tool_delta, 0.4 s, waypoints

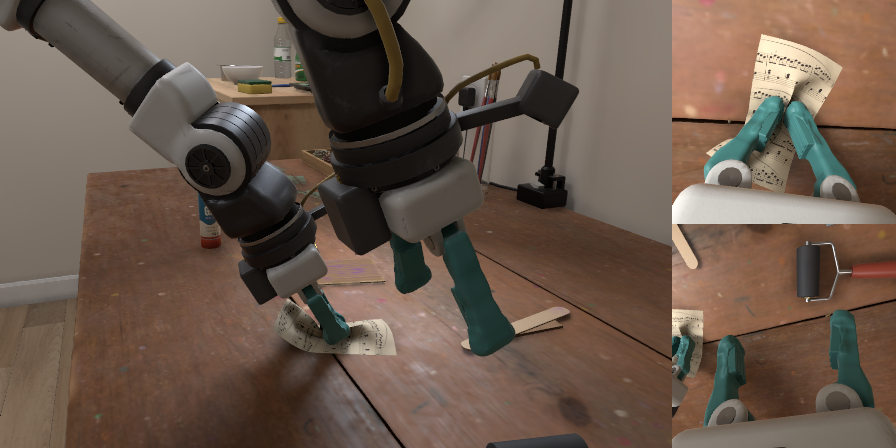R 67 147 317, 35 93 14, 37 0 -93, 72. L -2 255 489, 46 88 10, 22 0 -98, 2. Camera 270, 0 30 95, 100 -1 0

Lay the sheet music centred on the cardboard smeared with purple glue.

R500500500 L512491482501500499503
